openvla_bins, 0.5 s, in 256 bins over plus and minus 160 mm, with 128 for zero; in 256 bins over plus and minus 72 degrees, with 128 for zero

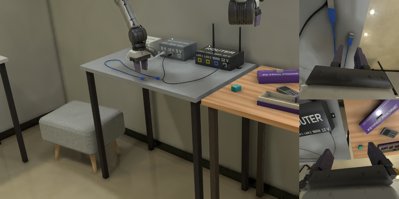R 458 -365 1894, 8 91 40, 73 22 -65, 94. L -43 -157 2047, 9 91 40, -77 32 -55, 33. Base. Camera 741, -8 -91 -40

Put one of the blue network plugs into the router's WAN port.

128 128 128 128 128 128 255 125 130 129 128 130 129 88 128 128 128
